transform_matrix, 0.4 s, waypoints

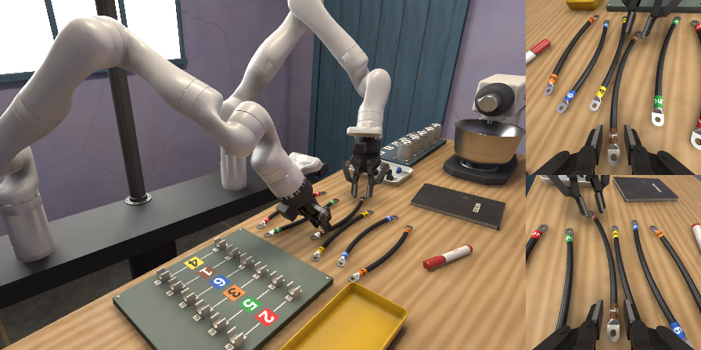R 599 203 38, 13 58 -81, 99 -5 13, 28. L 562 419 39, 31 -45 -84, -91 -40 -12, 29. Camera 1055 -333 469, -71 57 -41, 63 78 0
right matrix: -0.031 0.990 0.135 0.599 0.815 -0.053 0.577 0.203 0.578 0.127 -0.806 0.038; gripper: 0.028
left matrix: 0.284 -0.906 0.312 0.562 -0.796 -0.405 -0.450 0.419 0.534 -0.121 -0.837 0.039; gripper: 0.029

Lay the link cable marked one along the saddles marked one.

right matrix: -0.037 0.991 0.131 0.601 0.814 -0.046 0.579 0.203 0.579 0.128 -0.805 0.028
left matrix: 0.279 -0.909 0.310 0.563 -0.798 -0.399 -0.452 0.420 0.534 -0.122 -0.836 0.028
